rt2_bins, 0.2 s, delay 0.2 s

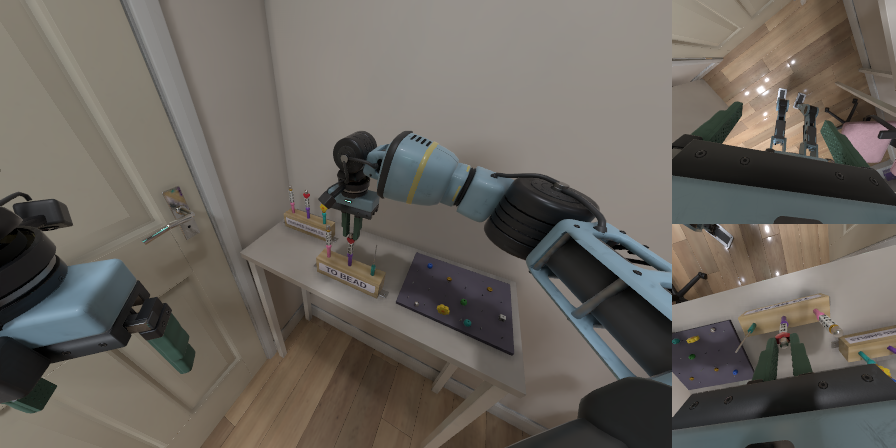R 616 -174 978, 0 0 -100, 70 71 0, 18. L 329 160 1097, 0 0 -100, 0 -100 0, 110. Base. Camera 193 -22 1338, 78 -20 -60, -25 -97 0

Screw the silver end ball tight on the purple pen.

0 128 128 128 128 128 213 213 128 128 128 128 128 128 0 128 128 128
